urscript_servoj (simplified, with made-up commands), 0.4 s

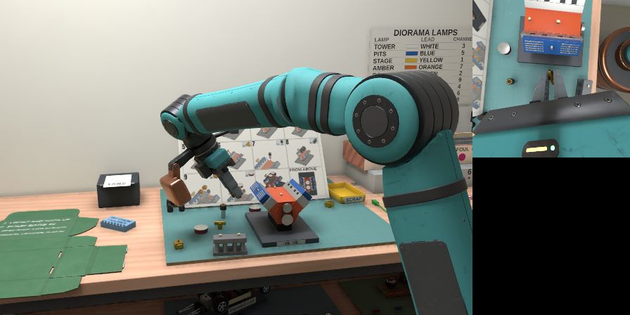R joints -48 17 85 -28 95 -77, 613 455 118, 18 -51 -84, -81 -56 16, 11. Camera -433 289 473, 96 15 -24, 15 -99 -1
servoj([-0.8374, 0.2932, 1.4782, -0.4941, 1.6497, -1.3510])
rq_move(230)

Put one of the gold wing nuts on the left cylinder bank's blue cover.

servoj([-0.8596, 0.3136, 1.4581, -0.6441, 1.7521, -1.7959])
rq_move(255)
